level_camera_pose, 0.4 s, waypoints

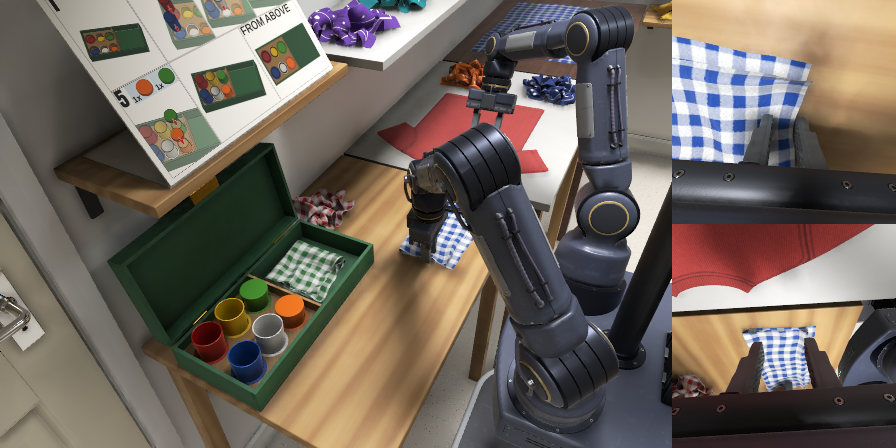R 322 683 1130, -22 90 -38, 87 0 -49, 41. L 147 788 834, 5 100 7, -48 9 -87, 22. Base. Camera 802, -5 64 77, 100 8 0
R580671533478590462587500451041 L537697458505600507452509413022 B500500500

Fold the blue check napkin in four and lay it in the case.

R581671532 L537698459505599510452511413013
